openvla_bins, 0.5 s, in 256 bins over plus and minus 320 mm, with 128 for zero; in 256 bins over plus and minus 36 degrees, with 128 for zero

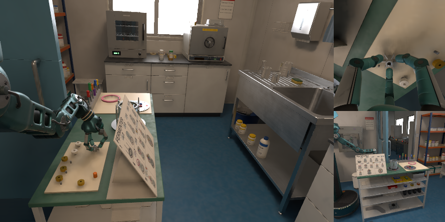R -355 170 1037, -5 90 42, -98 4 -21, 34, tips 0 -25 152, 22 13 152, -22 13 152. Base. Camera 655, 5 -90 -43

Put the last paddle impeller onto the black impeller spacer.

128 128 128 128 128 128 32 128 132 128 126 127 128 131 126 128 128 128 128
